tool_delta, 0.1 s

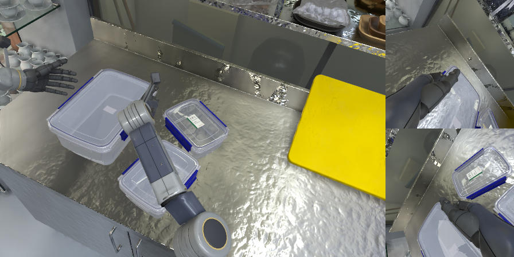R -126 606 636, -61 27 75, 69 64 33, 12, tips 68 87 86, 30 110 119, 6 118 127, -19 110 121, -42 94 104. L -336 624 697, 96 28 7, 20 -48 -86, 12, tips 68 -88 87, 29 -111 119, 6 -118 127, -18 -111 121, -42 -94 104. Camera 843, 7 76 65, 100 -9 0

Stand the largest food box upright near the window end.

R499505513501506504499t500500501i500500500r500500500l500500500 L510472490500513492501t500500501i500500500m500500500r500500500l500500499
